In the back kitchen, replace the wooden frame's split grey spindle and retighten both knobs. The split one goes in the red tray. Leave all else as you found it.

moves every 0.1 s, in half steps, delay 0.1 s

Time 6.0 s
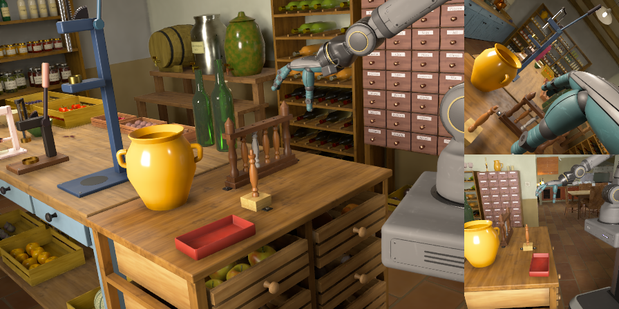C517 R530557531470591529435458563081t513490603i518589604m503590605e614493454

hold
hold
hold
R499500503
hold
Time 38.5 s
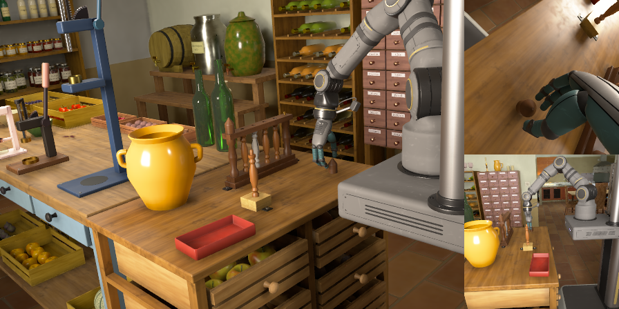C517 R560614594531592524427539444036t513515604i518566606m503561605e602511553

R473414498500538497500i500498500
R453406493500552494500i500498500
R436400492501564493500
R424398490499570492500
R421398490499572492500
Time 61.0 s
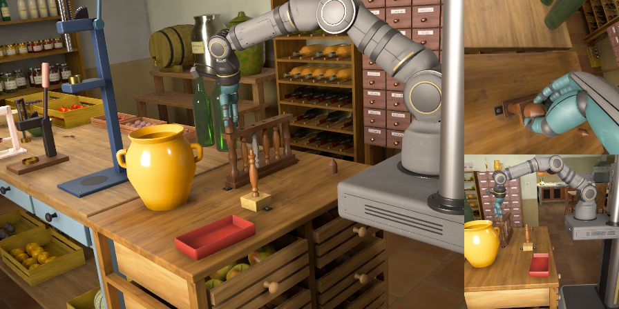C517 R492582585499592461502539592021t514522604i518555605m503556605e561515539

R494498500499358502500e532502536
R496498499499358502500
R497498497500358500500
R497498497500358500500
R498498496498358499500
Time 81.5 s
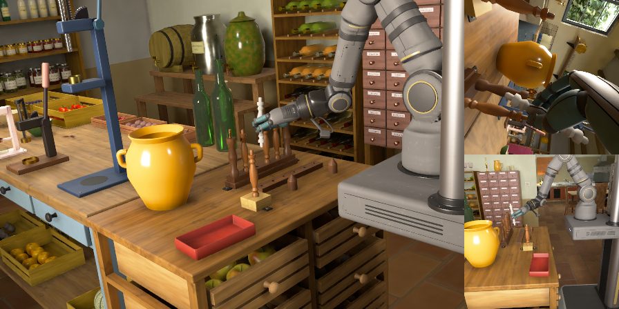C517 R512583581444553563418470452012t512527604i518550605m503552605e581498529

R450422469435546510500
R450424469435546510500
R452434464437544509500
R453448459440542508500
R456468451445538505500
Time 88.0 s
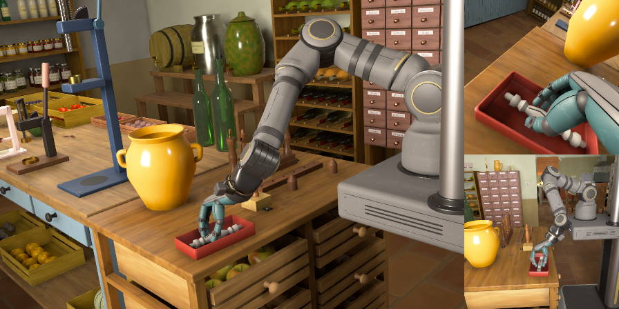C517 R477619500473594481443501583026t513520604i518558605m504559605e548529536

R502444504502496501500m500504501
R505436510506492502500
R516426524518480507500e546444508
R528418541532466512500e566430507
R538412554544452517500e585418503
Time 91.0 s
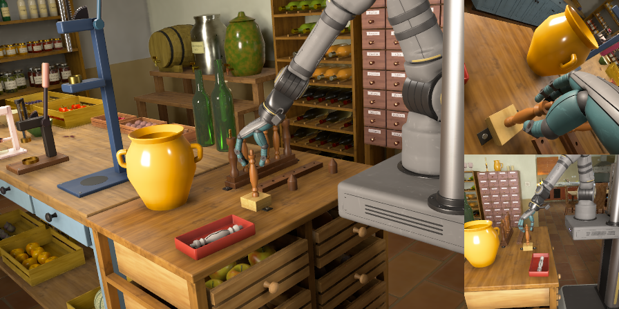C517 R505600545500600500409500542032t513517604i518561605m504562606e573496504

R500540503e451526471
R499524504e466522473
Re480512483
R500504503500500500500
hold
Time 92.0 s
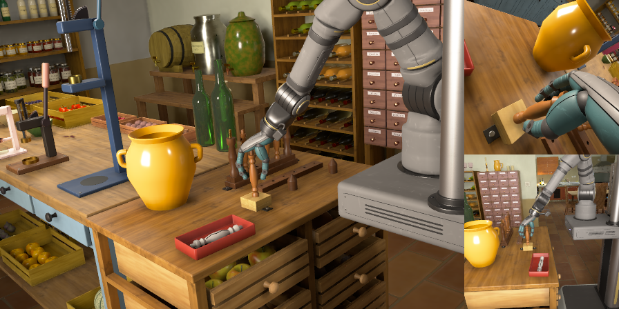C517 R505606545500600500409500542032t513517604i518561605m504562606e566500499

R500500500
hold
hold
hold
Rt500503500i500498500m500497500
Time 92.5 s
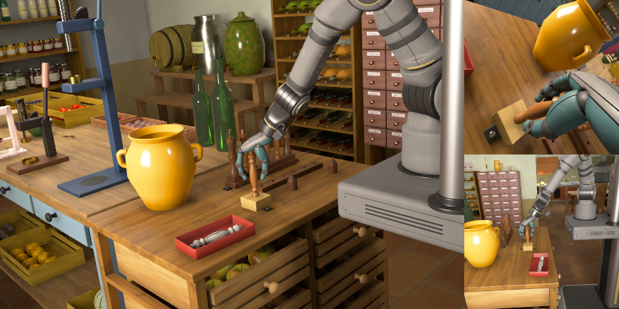C517 R505606545500600500409500542032t513517604i518561605m504562606e566500499

Rt500505500i500496500m500494500
Rt500505500i500496500e498504493
Rt500505500i500496500m500494500
Rt500504500i500496500m500494500
Rt500504500i500496500m500494500
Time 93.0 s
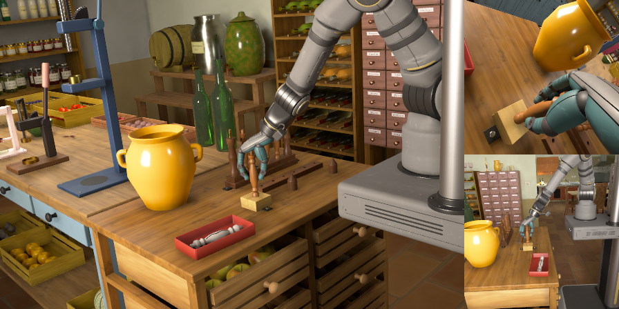C517 R505606545500600500409500542019t513523604i518556605m504554606e566501498

Rt500504500i500496500m500494499
Rt500499500i500496500m500499499
R502496501i500495500
R502490501i500495500e507496498
R502478501t500503500i500499500m500499500e515490498
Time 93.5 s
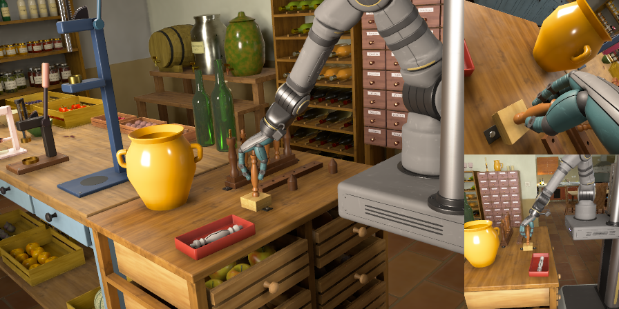C517 R505605545500600500409500542016t513522605i518550606m504551605e566501498

R502468504t501511497i500497498m500497499e523488498
R505464510500502500500t501515496i499495498m500496499e528484501
R511462523500506500500t501512497e529486504
R526470549500516500500t501511497i499492497m500496498
R542476577502524501500t501513496i500490496m500494497
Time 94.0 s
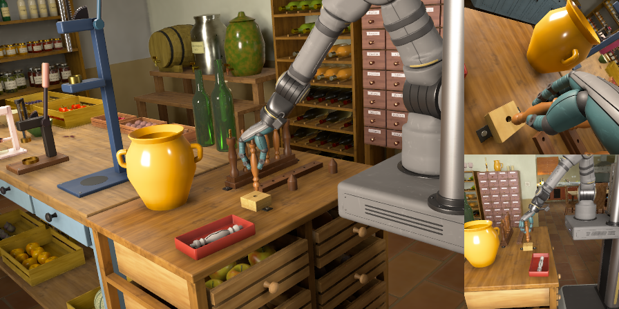C517 R507598549500600500411500545013t513526604i517551605m504551605e571498499

R552484596502530501500
R555484601502530501500t501514496m500495498
R555484601500530500500t501515495e489504519
R551486600502530501500i499490497e483508520
R539488598503528500500t502517494i499490496m501494498e470514519
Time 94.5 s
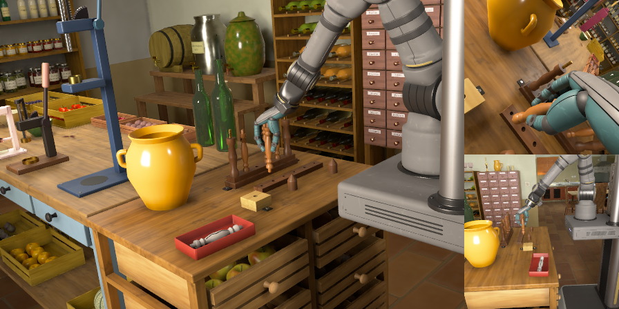C517 R518595570499600501423499564012t513526604i518550605m503551605e570498503

R523492592503524500500t502518494i499489496
R501496584501516498500i499488495m501493497
R481504574500510500500m500493497
R462508568
R452510564t502519493
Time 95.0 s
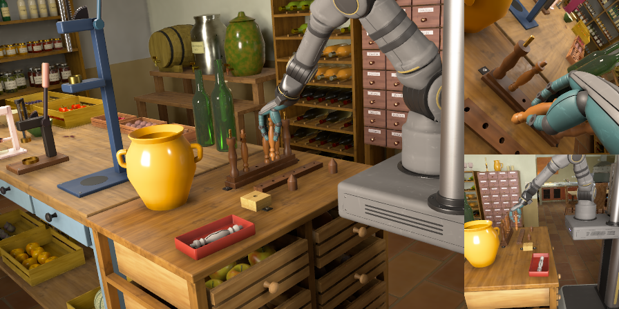C517 R517595590500600501432499573012t513526604i519550605m504550605e558505508

R452510559
R455510551
R466506539502502501500
R476504527
hold
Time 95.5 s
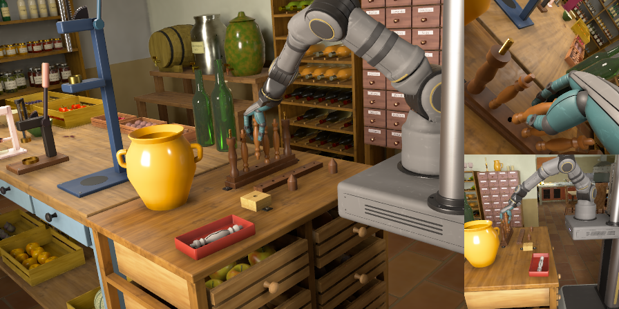C517 R509596598500600502433499574012t513526604i519550605m503550605e549515513

hold
hold
R502500501
hold
hold
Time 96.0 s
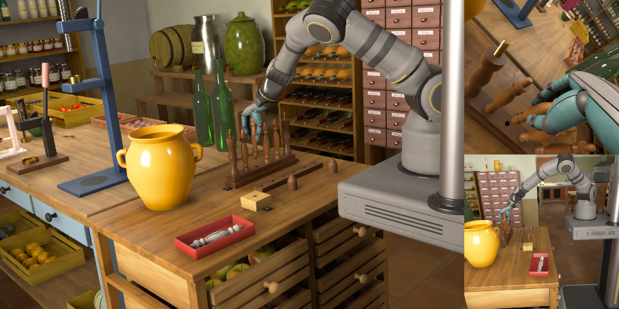C517 R508597599499600502433498574012t513526604i519550605m503550605e549515514

R502502501
R502504501501500498500
R502512501
R500518500503500497500
R502522501503500497500
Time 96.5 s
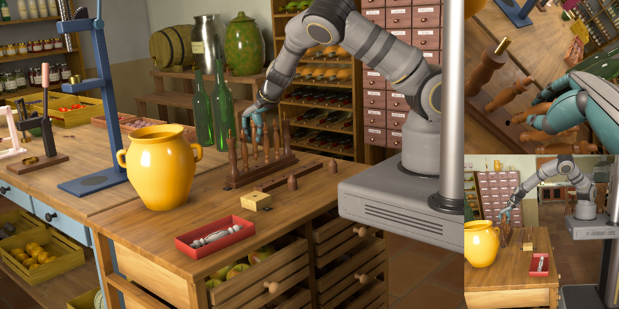C517 R509598599500600503433498574012t513526604i519550605m503550605e548516514

R502522501503500497500
R502520501
R502516501501500498500
R502510501t503518493
R502506501
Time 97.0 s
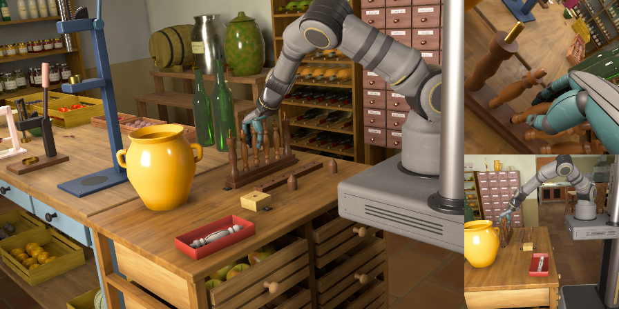C517 R509603599502600504433498574012t513526604i519550605m503550605e547518514

hold
hold
hold
R499502502t503521492i498486494m501492496
R499506502i498485494m501491496
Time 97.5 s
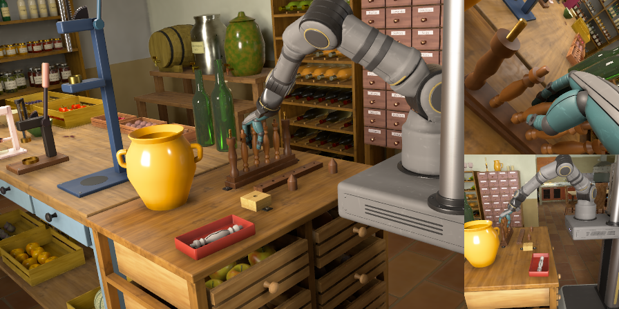C517 R509603599502600504433498574012t513526604i518550605m504550605e547518515

R500510500t503522492
R502514501
R503518500
R502522501
R503524500e489518501
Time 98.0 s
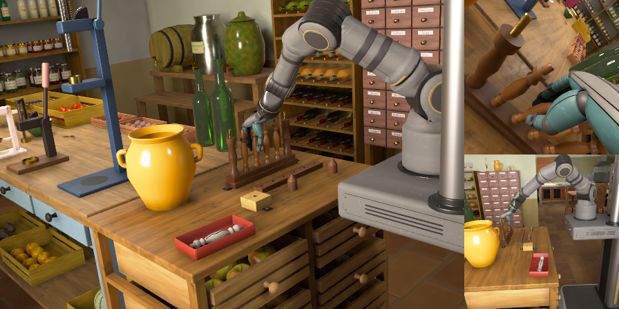C517 R509605599502600505433498574012t513526604i517550605m504550605e546519515

R502524501e486520498
R503524500e487520497
R502524501t502523491i500486494m500493497
R503524500
hold
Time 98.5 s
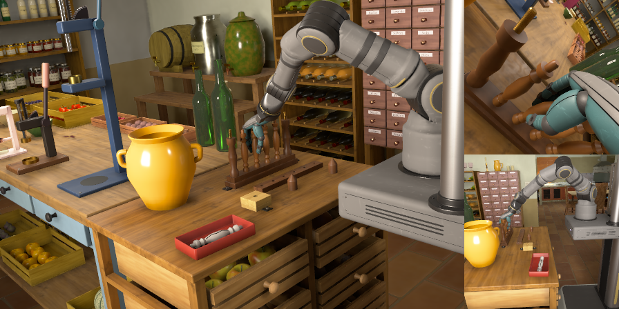C517 R509606599501600505433497574011t514526604i519550604m504550604e545521514

hold
hold
R502516501t502521492i497487495
R500508503
R499502502t501520493i498488496m500494498
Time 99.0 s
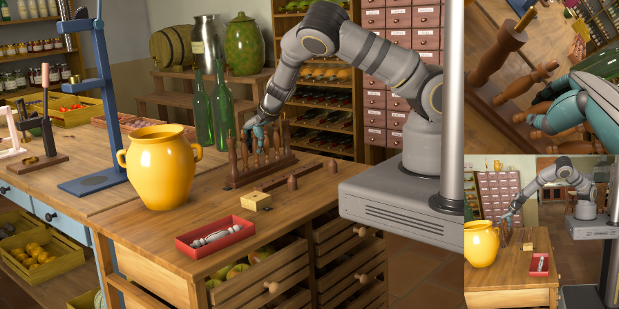C517 R509606599502600505433498574011t514527604i518550605m504550604e545521514

R499496502
hold
R500498503
Rt502519493
hold
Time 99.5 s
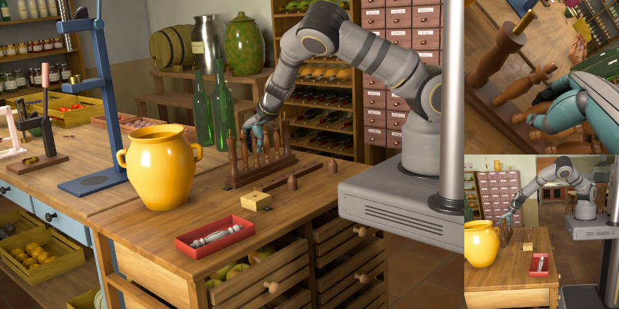C517 R508606599502600504433498574012t513527604i518551605m504551605e545521514

hold
hold
R500498503
hold
hold
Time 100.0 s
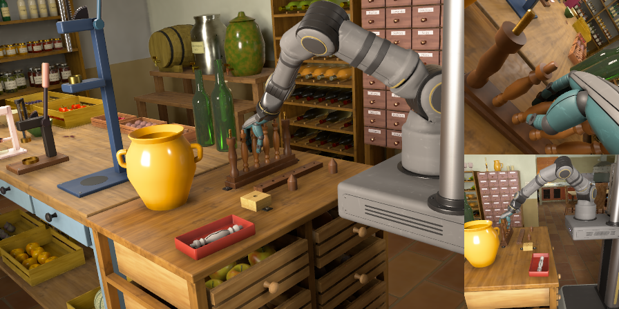C517 R508605599502600504433498574012t513527604i518551605m504551605e545521514

hold
Rt501510497i499494498m500497499
Rt499500500i500499500m500499500
Rt500499500i500501500m500501500
Rt500499500i500502500m500502500
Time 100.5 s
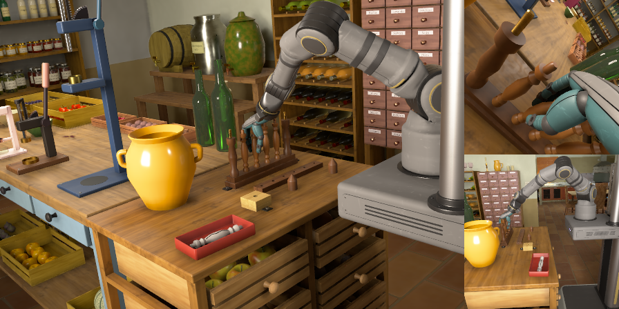C517 R508605599502600504433498574015t513524604i518552606m504552606e545521514

R502492501t500499500i500502500m500503500
R502482501t500498500i500503500m500503500
R502464501t500492500i500508500m500508500
R502448501
R502432501t500495500m500506500
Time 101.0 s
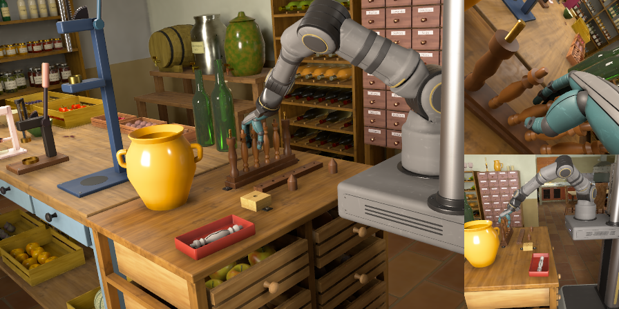C517 R508600600502600505433498574028t513518605i518559605m504559606e546519513

R502424501
R502424501
R500432500
R500448500t500501500
R500464500
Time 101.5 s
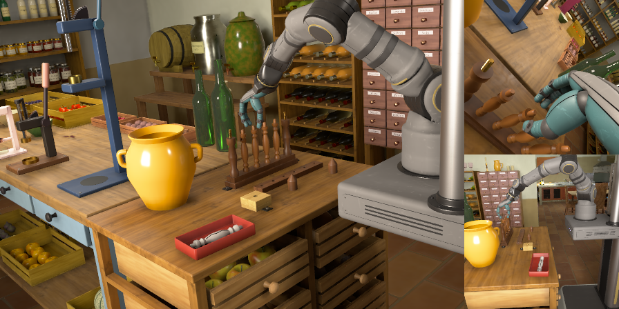C517 R508585599502600504433498574032t513517604i518561605m504561606e549514509

R502482501
hold
hold
hold
R512496495t500495500i499506500m500505500
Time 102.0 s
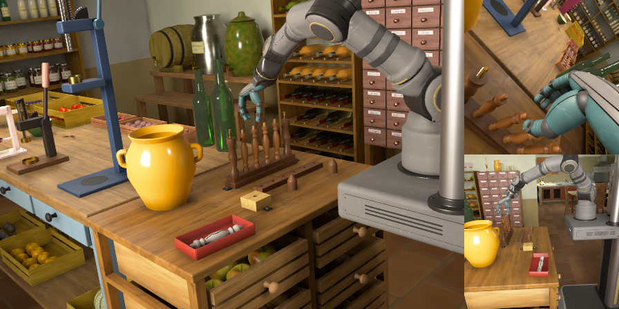C517 R508582599502600504433498574031t513518604i518561605m504561606e550514508

R527490487499500502500t500493500i499508500m500507500
R555478471496500502500
R577468458496502502500
R590464449493502502500
R591466447
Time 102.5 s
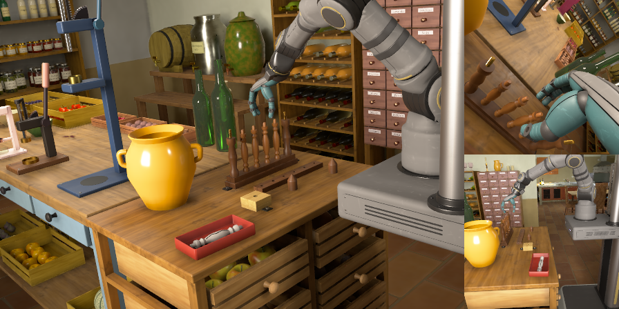C517 R522577591500600502433499574045t513511604i517568605m503568606e558505502

R575474457494500500500
R553484469
R529492485497500500500
R511496496
hold
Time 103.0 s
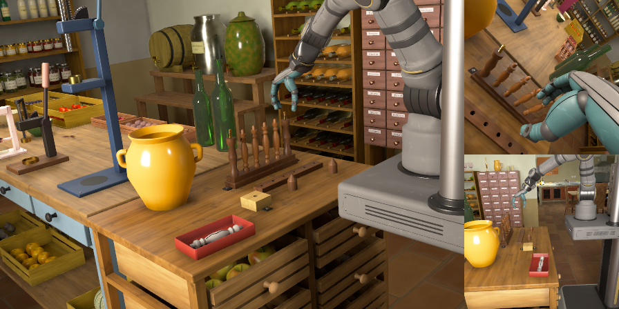C517 R531574586500600500433500574045t513511604i517569605m503568606e568500497

hold
hold
hold
R502496501
R502488501502502501500e508494497
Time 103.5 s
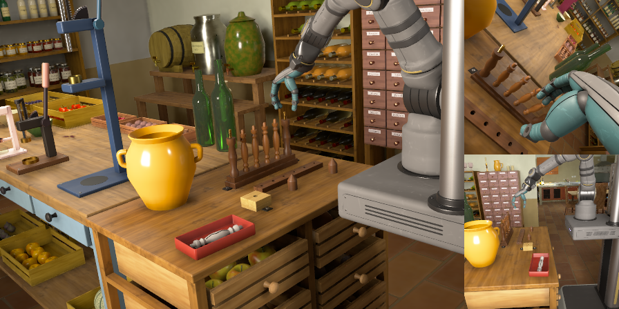C517 R531573586500600500433500574045t513511604i517569605m503568606e568500497

R502476501503502503500e521488494
R502464501506502505500e538482493
R503456503508504507500e551478494
R506454505508504509500e561476500
R511458509506506511500e569474510
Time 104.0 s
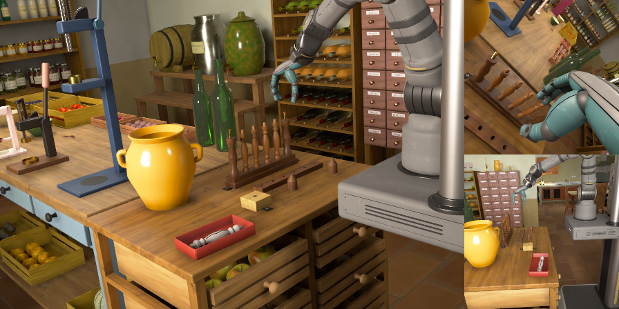C517 R531566586496600505435494576045t513511604i517569605m503568606e576496496

R512468513505506512500e574474522
R511484518502508513500e575476536
R508506521499506510500e569482552
R506532524496506505500e558488564
R502554523494504500500e543496575
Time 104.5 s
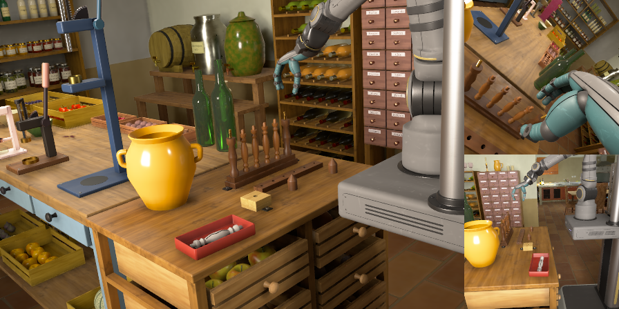C517 R533565590488599506440488579045t513511604i517569605m503568606e591491504

R495574517493502499500
R491588511494498495500
R489596504494496492500e494512574
R487598497495494490500e477516565
R489594491496492489500
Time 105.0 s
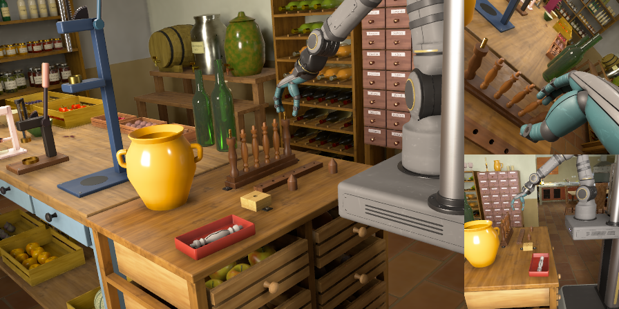C517 R532583592492600501439494579045t513511604i517569605m503568606e593493522

R492584488498490487500
R495570488499490489500
R495552490499492492500
R498534493500496494500
R500516497
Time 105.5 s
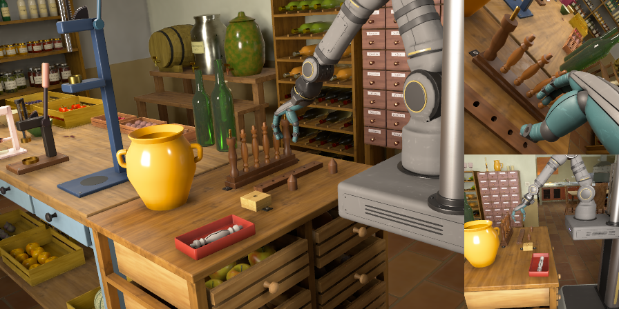C517 R530598589500600500433500575045t513511604i517569605m503568606e587496529

hold
hold
hold
R499506502
R499516502
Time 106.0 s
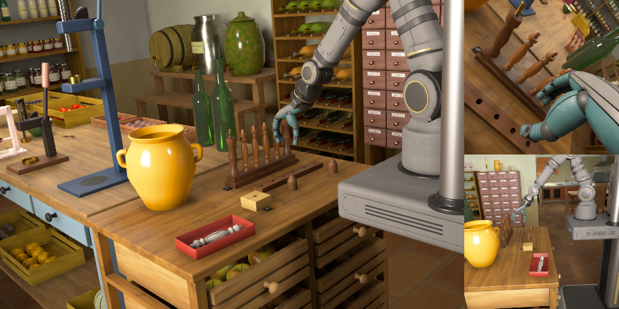C517 R530598589500600500434500575045t513511604i517569605m503568606e587497529

R499534502
R500550500
R500564500
R500572500503502500500
R500572500
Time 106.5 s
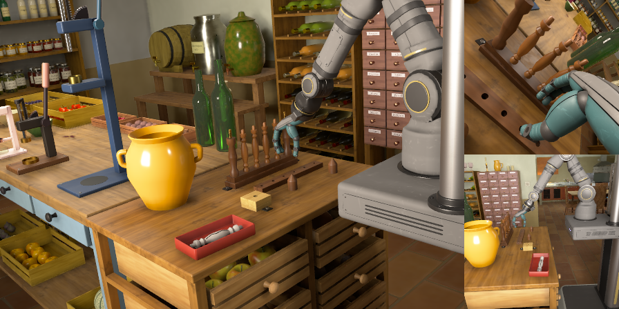C517 R530609589500600500434500575045t513511604i517569605m503568606e582501536

R500566500e464532535
R500556500500500500500e472530532
R500546500e478526526
R500534500
R502522501
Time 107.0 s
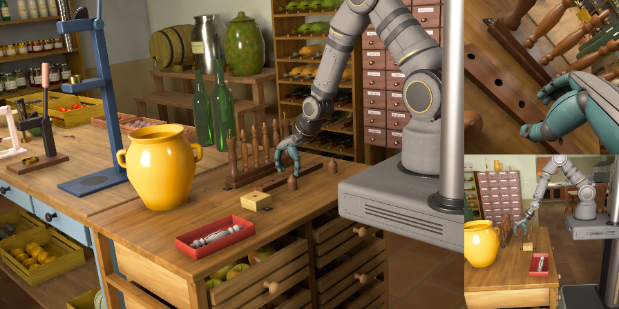C517 R530622589500600500434500575045t513511604i517569605m503568606e576507542

hold
R500504503
hold
R500500500
hold
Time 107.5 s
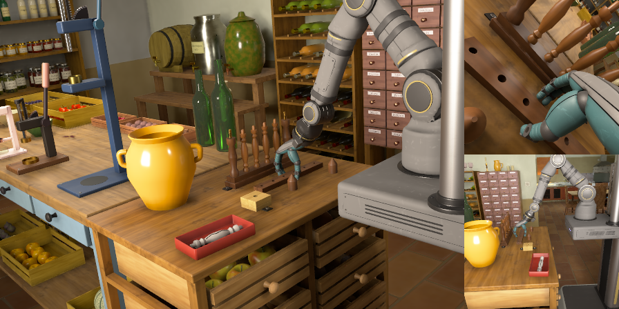C517 R530623589500600501434500575045t513511604i517569605m503568606e576508543

Rt500504500i500497500m500497500
Rt500506500i500495500m500495500
Rm500494500
Rt500505500i500495500m500494500
Rt500499500i500495500m500494500
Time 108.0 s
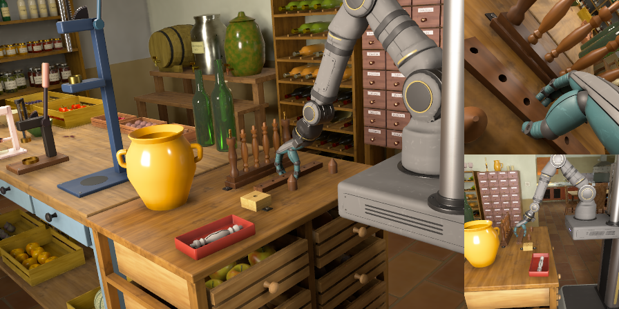C517 R530623589500600501434500575035t513516605i517564605m504562606e576508543

Ri500494500m500494500
Ri500494500m500494500
Ri500494500m500500499
Ri500494500
Rt500502500i500499500m500498500
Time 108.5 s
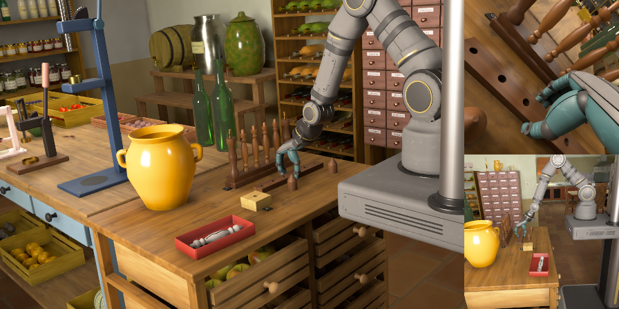C517 R530623589500600501434500575032t513513605i517556606m504558605e576508543

Rt500508499i500497499m500496500
R500494500t501513498i500494498m500494499
R500486500t501516497i500491497m500495498
R500470500m500495498
R503450500497500500500t501515497i500490497m500494498
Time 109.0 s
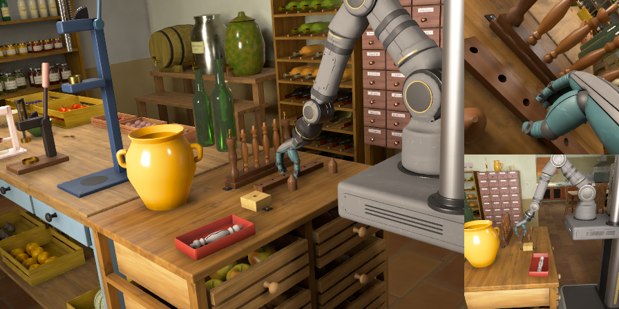C517 R530621589500600501434500575028t513515604i518555605m503556605e576507542

R503418500
R502388501
R500368500
R500364503
R499368504500498500500
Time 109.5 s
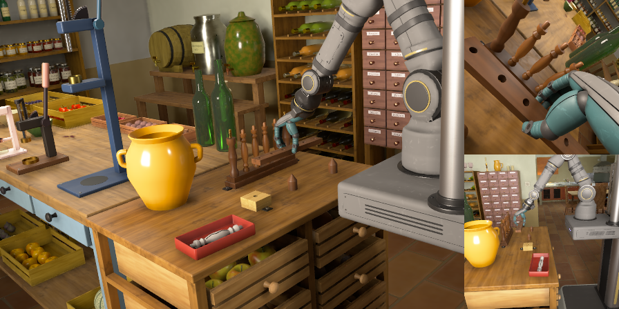C517 R530598589500600500434500575028t513515604i518555605m503556605e586496529

R493378508
R480406517
R464436529
R446470543
R438492552
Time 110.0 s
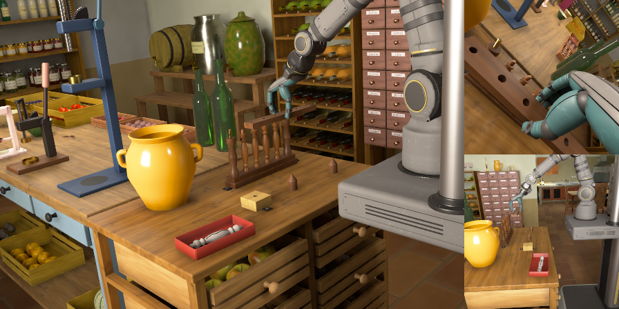C517 R524578594500600499433501575028t513515604i518555605m503556605e589494524

R436504553
R441506549
R454504537
R469504526
hold
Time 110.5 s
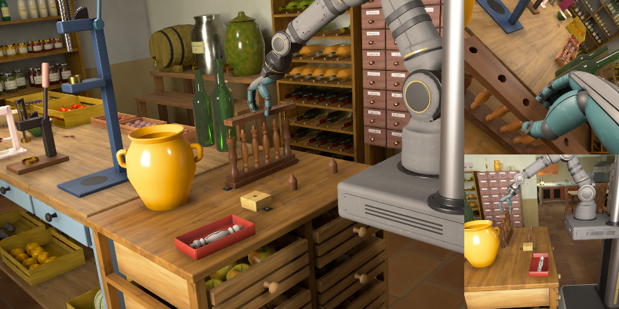C517 R513580603500600499433501575028t513515604i518555605m503556605e582500534

R495500506
hold
hold
hold
R502500501
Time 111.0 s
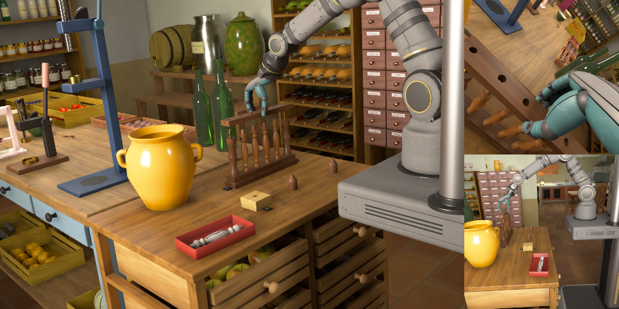C517 R512580603500600499433500575028t513515604i518555605m503556605e581500534

R500504503502500501500
R499510502503498500500
R497514503
R499518502
R499518502
